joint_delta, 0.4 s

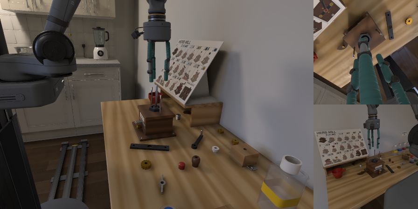R joints 35 -40 15 102 -23 72 -18, 528 -74 232, 3 -3 -100, 6 -100 4, 55. Torso joints 776. Base. Camera 303 -732 381, 31 88 -36, 95 -31 4

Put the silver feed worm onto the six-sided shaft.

R419420478568348410560483
